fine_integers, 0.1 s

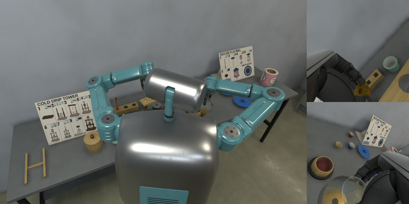R 482 -238 322, 0 0 -100, 92 -38 0, 51, tips 15 12 124, 21 77 126, 5 78 125. L 478 143 388, 1 0 -100, -92 -39 -1, 22, tips 15 -25 124, 21 -62 126, 4 -63 125. Base. Camera -472 20 1104, 75 6 -65, 9 -100 2
48184,-23812,32151,26106,17407,38,5105,1534,1177,12409,2149,7717,12558,456,7845,12524,47827,14287,38752,-26162,17300,-139,2246,1502,-2502,12431,2089,-6165,12608,402,-6332,12529,0,0,0

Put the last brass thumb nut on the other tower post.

48191,-23824,32240,26104,17406,41,3628,1569,2571,12235,2030,6808,12440,412,7335,12418,45157,13803,37140,-27017,15986,13,784,1671,-3830,12130,2024,-5200,12319,425,-5970,12407,10,-11,0
